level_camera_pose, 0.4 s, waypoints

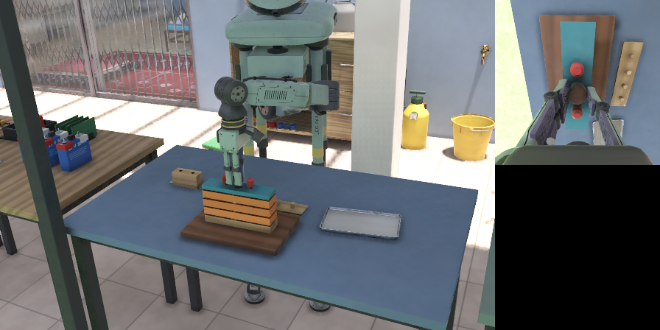R -66 650 1356, 0 100 0, 42 0 91, 30. Base. Camera 826, -2 42 91, 100 6 0
R483663589500600500542500591030 B500500500

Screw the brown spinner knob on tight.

R483663589500600500578500563045
